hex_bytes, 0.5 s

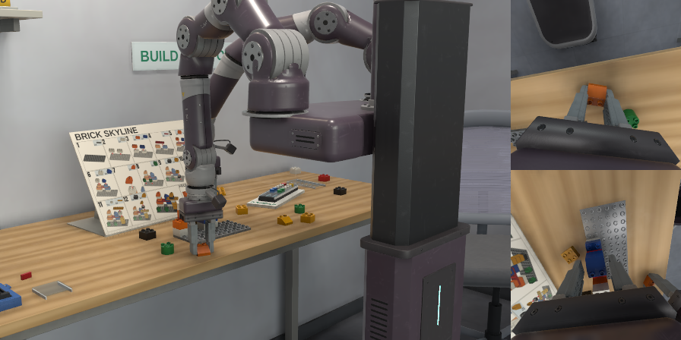R -139 395 1608, 2 100 -1, 69 -2 -73, 47. L -131 465 1417, 0 100 0, -92 0 -40, 31. Base. Camera 1261, 0 19 98, 100 1 0

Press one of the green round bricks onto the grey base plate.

9648396D38187F075580F7567ED57E7FB7F4A44FFF800800800
